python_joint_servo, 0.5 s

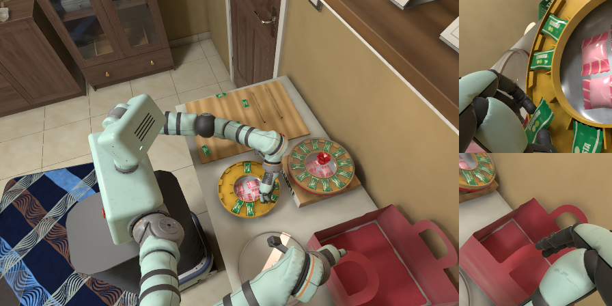R joints 65 130 -35 99 144 -79 27, 448 -484 258, 0 0 -100, 100 0 0, 81, tips 13 -10 103, 18 89 104, 3 90 105. L joints 99 0 -42 53 124 -103 -51, 489 -216 55, 19 -25 -95, 81 59 0, 13, tips 14 -21 91, 14 -56 92, 5 -37 56. Torso joints 134. Base. Camera 229 -534 955, 20 51 -84, 90 -43 -5
right.servo_j([1.138, 2.272, -0.607, 1.719, 2.517, -1.375, 0.463])
right.gripper.move(0.081)
right.move_thumb(0.013, -0.010, 0.103)
right.move_index(0.018, 0.089, 0.104)
right.move_middle(0.003, 0.090, 0.105)
left.servo_j([1.727, 0.004, -0.727, 0.918, 2.161, -1.790, -0.893])
left.gripper.move(0.013)
left.move_thumb(0.014, -0.021, 0.091)
left.move_index(0.014, -0.056, 0.092)
left.move_middle(0.005, -0.037, 0.056)
torso.move(0.134)
base.move(0.000, 0.000, 0.000)

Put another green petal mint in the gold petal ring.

left.servo_j([1.705, 0.001, -0.733, 0.921, 2.144, -1.781, -0.909])
left.move_thumb(0.014, -0.020, 0.091)
left.move_index(0.014, -0.057, 0.092)
